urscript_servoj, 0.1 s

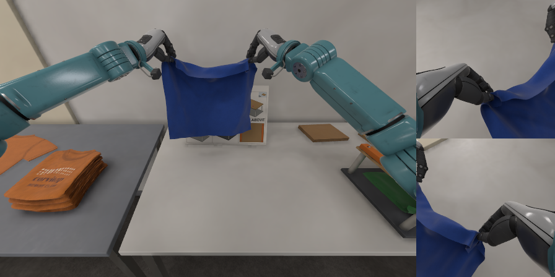R joints 94 29 -55 71 39 -27 29, 779 -141 426, 78 32 -53, 49 20 85, 0, tips 15 36 124, 18 49 125, 5 41 122. L joints 108 31 -82 71 25 -20 64, 780 123 425, 79 -32 -53, -49 20 -85, 0, tips 15 -38 125, 21 -51 126, 4 -48 126. Torso joints 238. Base. Head 0 36. Camera 185 0 508, 81 0 -58, 0 -100 0
servoj([1.6395, 0.5007, -0.9527, 1.2459, 0.6839, -0.4656, 0.5071]) # right
rq_move(255) # right
set_thumb([0.015, 0.036, 0.124]) # right
set_index([0.018, 0.049, 0.125]) # right
set_middle([0.005, 0.041, 0.122]) # right
servoj([1.8868, 0.5462, -1.4239, 1.2396, 0.4430, -0.3507, 1.1104]) # left
rq_move(255) # left
set_thumb([0.015, -0.038, 0.125]) # left
set_index([0.021, -0.051, 0.126]) # left
set_middle([0.004, -0.048, 0.126]) # left
set_torso([0.238])
set_base([0.000, 0.000, 0.0000])
set_head([-0.0012, 0.6199])

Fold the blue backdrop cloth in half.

rq_move(253) # right
set_thumb([0.017, 0.054, 0.118]) # right
set_index([0.019, 0.037, 0.120]) # right
set_middle([0.005, 0.040, 0.122]) # right
set_thumb([0.017, -0.061, 0.116]) # left
set_index([0.020, -0.038, 0.120]) # left
set_middle([0.005, -0.041, 0.122]) # left
